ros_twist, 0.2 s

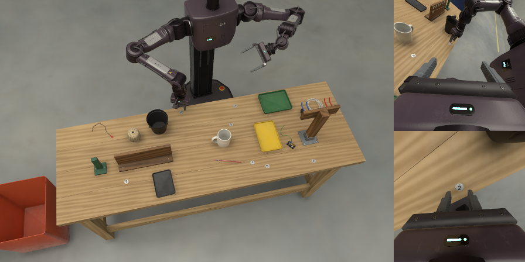R 392 -316 54, 0 0 -100, -52 -85 0, 40. L 386 100 334, -7 -88 -47, -90 -15 42, 110. Base. Camera 1427 -558 1729, -45 15 -88, 32 95 0

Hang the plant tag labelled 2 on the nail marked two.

right_twist: {linear: {x: -0.002, y: -0.001, z: -0.040}, angular: {x: 0.00, y: 0.00, z: 0.00}}
right_gripper: {position: 0.036}
left_twist: {linear: {x: 0.000, y: 0.000, z: 0.000}, angular: {x: 0.00, y: 0.00, z: 0.00}}
left_gripper: {position: 0.110}
cmd_vel: {linear: {x: 0.000, y: 0.000}, angular: {z: 0.00}}
